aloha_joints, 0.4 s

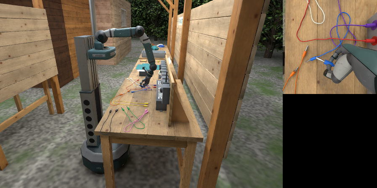R joints -12 76 87 41 -37, 405 63 913, -67 -51 -54, 24 54 -81, 2, tips 18 34 106, 18 57 107, 6 45 63. Torso joints 915. Base. Camera 552 -1512 1509, -8 92 -39, 100 9 1
[-0.205, 1.331, 1.515, 0.708, -0.644, 0.02, 0.018, 0.034, 0.106, 0.018, 0.057, 0.107, 0.006, 0.045, 0.063, 0.915, 0.000, 0.000, 0.000]

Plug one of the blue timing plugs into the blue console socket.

[-0.150, 1.256, 1.645, 0.488, 0.020, 0.00, 0.019, 0.043, 0.101, 0.020, 0.048, 0.103, 0.006, 0.045, 0.063, 0.915, 0.000, 0.000, 0.000]
